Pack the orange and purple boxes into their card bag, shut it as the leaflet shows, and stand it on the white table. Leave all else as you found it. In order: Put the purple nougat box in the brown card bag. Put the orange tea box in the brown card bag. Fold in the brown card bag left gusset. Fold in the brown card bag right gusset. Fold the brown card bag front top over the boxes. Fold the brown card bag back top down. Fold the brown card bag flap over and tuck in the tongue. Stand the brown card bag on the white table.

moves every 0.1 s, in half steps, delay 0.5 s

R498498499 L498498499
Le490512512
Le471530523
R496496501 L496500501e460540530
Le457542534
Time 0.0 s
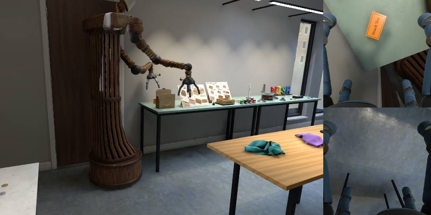C511 R581576848509599510600491499196t500390679i609500679m500609679r391500679e489489899 L479576980516599502573490432195t500610679i610500679m500390679r390500679e433519881

L496500501e457538536
Le459534536
Le461530537
Le463528537
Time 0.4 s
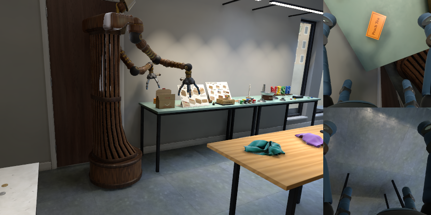C511 R582576848509599510600491499196t500390679i609500679m500609679r391500679e489489899 L480576980515599503573491432195t500610679i610500679m500390679r390500679e430522883

Le464524538
Le467522536
Le469520535
Le472516534
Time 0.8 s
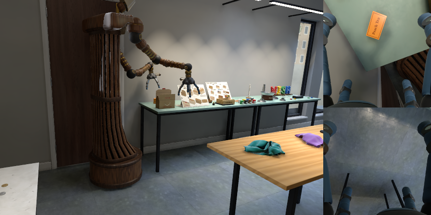C511 R581576848509599510600491499196t500390679i609500679m500609679r391500679e489489899 L480576980515599503573491432195t500610679i610500679m500390679r390500679e420531889

Le474512534
Le474510532
Le477510531
Le480508528
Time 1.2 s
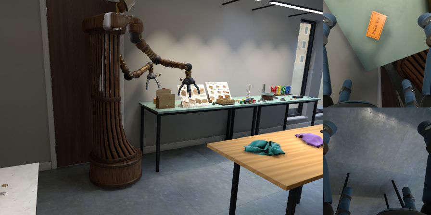C511 R581576848509599510600491499196t500390679i609500679m500609679r391500679e489489899 L480576980515599503573491432195t500610679i610500679m500390679r390500679e411537897

Le482508526
Le484506527
Le485504525
hold
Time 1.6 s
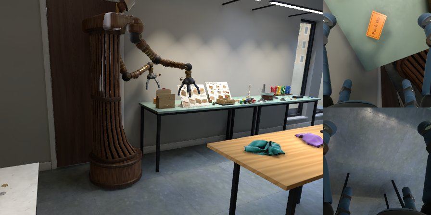C511 R581576848509599510600491499196t500390679i609500679m500609679r391500679e489489899 L480576980515599503573491432195t500610679i610500679m500390679r390500679e404540904

Le497500512
hold
hold
hold
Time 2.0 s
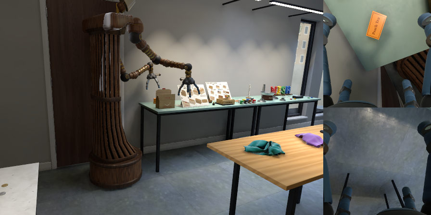C511 R581576848509599510600491499196t500390679i609500679m500609679r391500679e489489899 L479576980515599503573491432195t500610679i610500679m500390679r390500679e399542909

hold
Re492520492
Re481548480
Re477564471
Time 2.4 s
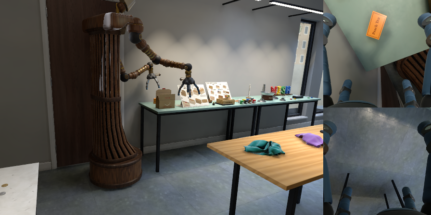C511 R581576848509599510600491499196t500390679i609500679m500609679r391500679e489489899 L479576980515599502573490432195t500610679i610500679m500390679r390500679e396543912

Re476564466
Re479562463
Re480560459
Re483558458
Re483554456
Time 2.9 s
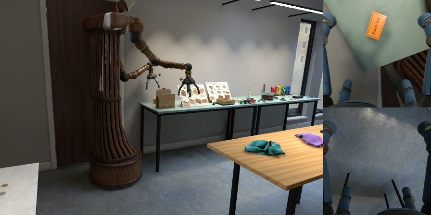C511 R581576848509599509600491499196t500390679i609500679m500609679r391500679e487494897 L480576980515599502573490432195t500610679i610500679m500390679r390500679e396543912

Re486550453
R498498499e489546451
Re491544450
Re491542450
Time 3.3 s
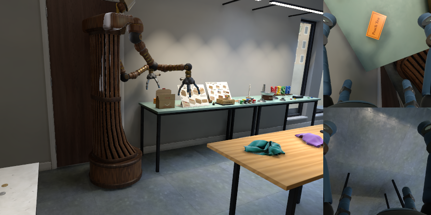C511 R581576848509599509600491499196t500390679i609500679m500609679r391500679e482508889 L480576980515599502573490432195t500610679i610500679m500390679r390500679e397543912

Re493540450
Re496536449
Re496532449
R498498499e498528449
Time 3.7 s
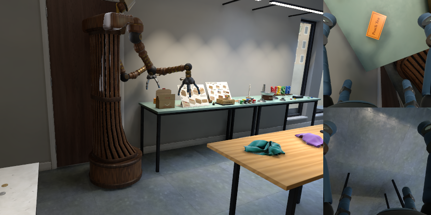C511 R581576848509599509600491499196t500390679i609500679m500609679r391500679e478519879 L480576980515599502573490432195t500610679i610500679m500390679r390500679e397543912

Re499526450
Re501524452
Re500520454
R498498499e502518457
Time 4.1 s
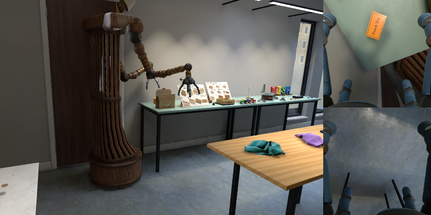C511 R581576848509599509600491499196t500390679i609500679m500609679r391500679e476528868 L480576980515599502573490432195t500610679i610500679m500390679r390500679e397543912

Re501516459
Re503514459
Re503512461
Re504510464
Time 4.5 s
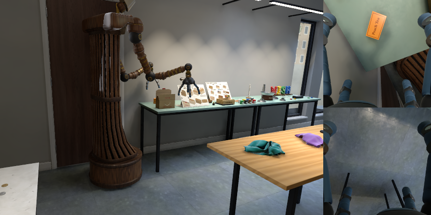C511 R581576848509599509600491499196t500390679i609500679m500609679r391500679e475534857 L480576980515599502573490432195t500610679i610500679m500390679r390500679e397543912

Re503508466
Re505508468
Re504506470
Re505504474
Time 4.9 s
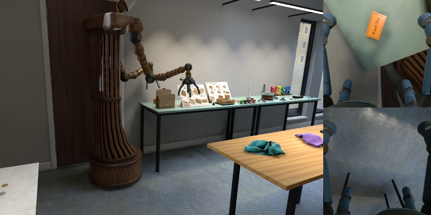C511 R581576848509599509600491499196t500390679i609500679m500609679r391500679e475538847 L480576980515599502573490432195t500610679i610500679m500390679r390500679e397543912

hold
hold
hold
R487478540515502506500t500505500i495500500m500495500r505500500 L500492500502532499500
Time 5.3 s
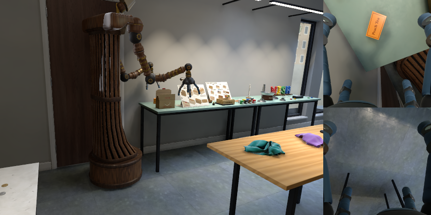C511 R581576848509599509600491499196t500390679i609500679m500609679r391500679e476540840 L480576980515599502573490432195t500610679i610500679m500390679r390500679e397543912

R479462573529506514500t500511500i489500500m500489500r511500500 L504486501505562497500
R481462569527506514500t500511500i489500500m500489500r512500500 L505486504507566498500
R485472548520504510500t500509500i489500500m500489500r511500500e518496495 L505488504507562498500
R489478530515502506500t500506500i489500500m500489500r511500500e518502466 L503486503507562498500
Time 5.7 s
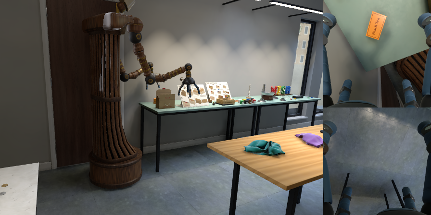C511 R581576848509599510600491499196t500390679i609500679m500609679r391500679e476541836 L480576980515599502573490432195t500610679i610500679m500390679r390500679e397543912

R491484516511502505500t500505500i489500500m500489500r511500500e517504453 L506484502507566496500
R489486516511502505500t500506500i489500500m500489500r511500500e514502458 L508482500508572494500
R486488519512504508500t500507500i489500500m500489500r511500500e511500468 L506484502508572494500
R487480525514506508500t500508500i489500500m500489500r511500500e513498468 L505486504508568494500
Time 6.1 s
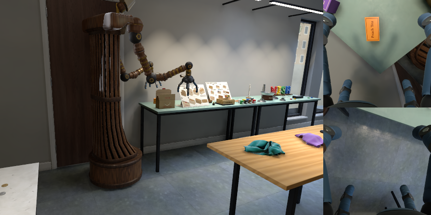C511 R578570861502597526600499494177t500402679i598500679m500598679r402500679e479539840 L481574981517599500539493408195t500610679i610500679m500390679r390500679e397542914

R485468533516508509500t500508500i489500500m500489500r511500500e514498466 L503488503508560494500
R482462534518510509500t500509500i489500500m500489500r511500500e513498475 L503488503507556496500
R481450538513514506500t500509500i489500500m500489500r511500500e511498484 L504486501508560494500
R483438545502518501500t500509500i488500500m500488500r512500500e515496490 L506484502508568492500
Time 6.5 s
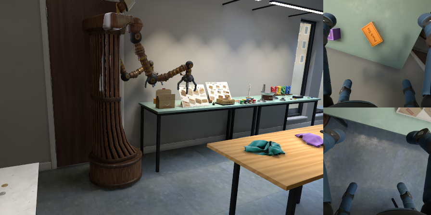C511 R576567866498594533600504492156t500409679i585500679m500585679r415500679e481540831 L483570981519598496488498401195t500610679i610500679m500390679r390500679e399541917

R492440558484516491500t500509500i495500500m500495500r505500500e524488505 L505484504511570491500
R501450569472514482500t500509500i495500500m500495500r505500500e533482522 L505484504511570491500
R502468551477508485500t500511500e526486520 L503490503506548493500
R500486521490504493500t500503500i492500499m500492499r509500499
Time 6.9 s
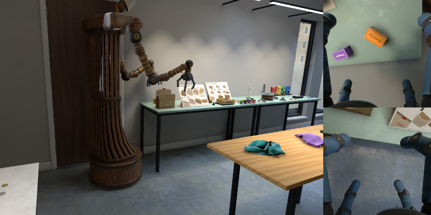C511 R573560873495590543598512486133t500420679i572500679m500572679r428500679e483540825 L485568981520598493444505417195t500610679i610500679m500390679r390500679e400540920

Rt500501500i498500500m500499500r501500500
Rt500501500i499500500m500499500r501500500
Rt500504500i502500500m500502500r497500500
hold
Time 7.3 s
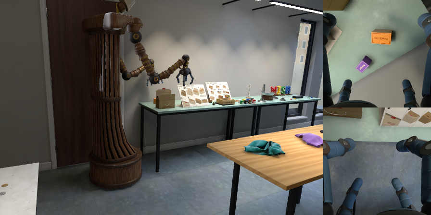C511 R573549886507595531597501474113t500431679i564500679m500564679r437500679e487538825 L486565982522597489411515456195t500610679i610500679m500390679r390500679e401539924

R496498501
Ri501500500e506498493 L496498501
R494498500 L494498500
hold
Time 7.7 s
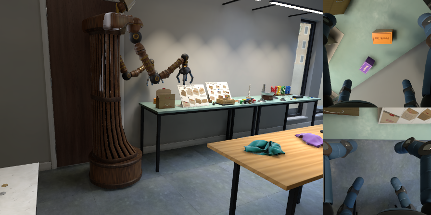C511 R573548886509595529596499473106t500435679i560500679m500560679r440500679e489537827 L487565982522597489410515459195t500610679i610500679m500390679r390500679e401539925

hold
hold
B500499501
B499495505
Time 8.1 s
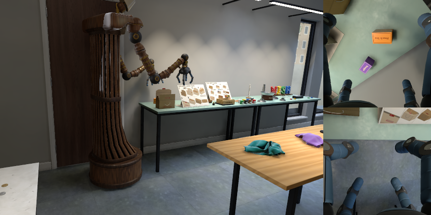C511 R573548887509595529596499473104t500438679i561500679m500561679r438500679e489537826 L486565982522597489410515458195t500610679i610500679m500390679r390500679e401539924

B498489510
B496482517
B495475523
B495468529
B494463534
